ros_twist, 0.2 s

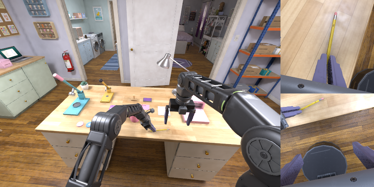R 510 -156 268, 0 0 -100, 0 -100 0, 110. L 645 -49 18, 10 -49 -86, -98 -19 0, 6. Camera 61 7 758, 82 7 -57, 9 -100 0

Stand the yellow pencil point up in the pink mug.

right_twist: {linear: {x: 0.000, y: 0.000, z: 0.000}, angular: {x: 0.00, y: 0.00, z: 0.00}}
right_gripper: {position: 0.110}
left_twist: {linear: {x: 0.002, y: 0.005, z: 0.101}, angular: {x: 0.19, y: -0.17, z: -0.08}}
left_gripper: {position: 0.000}
